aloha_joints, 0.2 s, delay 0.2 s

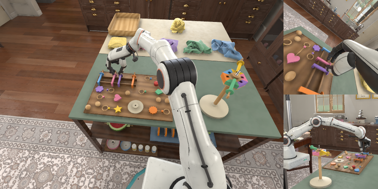R joints -29 54 56 28 72 -110, 638 506 877, -2 13 -99, -13 98 13, 20, tips 22 46 176, 34 87 178, 9 87 178, -14 57 94, -30 55 85. Torso joints 449. Base. Camera 15 177 1513, 60 15 -79, 25 -97 0
[-0.504, 0.941, 0.974, 0.495, 1.260, -1.916, 0.15, 0.022, 0.046, 0.176, 0.034, 0.087, 0.178, 0.009, 0.087, 0.178, -0.014, 0.057, 0.094, -0.030, 0.055, 0.085, 0.449, 0.000, 0.000, 0.000]

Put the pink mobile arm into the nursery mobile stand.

[-0.523, 0.953, 0.988, 0.518, 1.223, -1.912, 0.14, 0.022, 0.046, 0.176, 0.033, 0.087, 0.178, 0.009, 0.087, 0.178, -0.014, 0.057, 0.094, -0.030, 0.055, 0.085, 0.449, 0.000, 0.000, 0.000]
